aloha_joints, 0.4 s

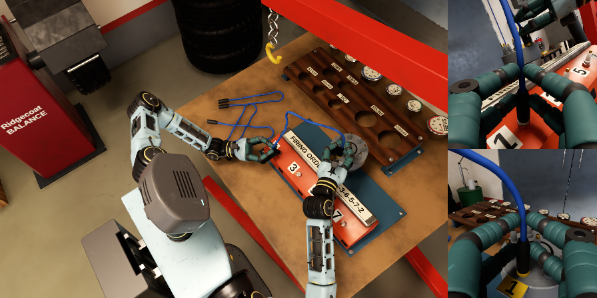R joints 31 24 -44 112 -3 -36 130, 594 2 223, 86 50 -6, 50 -86 -1, 3, tips 18 -9 132, 19 11 132, -19 13 131, -19 -12 130. L joints 58 73 -110 112 -116 -55 -120, 452 172 125, 67 -70 24, -60 -70 -38, 2, tips 18 8 131, 19 -10 132, -19 -12 131, -19 13 131. Torso joints 658. Base. Camera 81 -326 1215, 19 48 -86, 83 -55 -12
[1.014, 1.280, -1.918, 1.961, -2.020, -0.958, -2.091, 0.02, 0.018, 0.008, 0.131, 0.019, -0.010, 0.132, -0.019, -0.012, 0.131, -0.019, 0.013, 0.131, 0.533, 0.427, -0.772, 1.954, -0.044, -0.623, 2.272, 0.03, 0.018, -0.009, 0.132, 0.019, 0.011, 0.132, -0.019, 0.013, 0.131, -0.019, -0.012, 0.130, 0.658, 0.000, 0.000, 0.000]

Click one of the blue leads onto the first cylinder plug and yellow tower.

[1.014, 1.290, -1.918, 1.973, -2.020, -0.956, -2.099, 0.26, 0.018, 0.024, 0.131, 0.019, -0.024, 0.131, -0.019, -0.023, 0.131, -0.019, 0.023, 0.131, 0.535, 0.432, -0.772, 1.963, -0.040, -0.635, 2.270, 0.26, 0.018, -0.024, 0.131, 0.019, 0.024, 0.131, -0.019, 0.023, 0.131, -0.019, -0.023, 0.131, 0.658, 0.000, 0.000, 0.000]
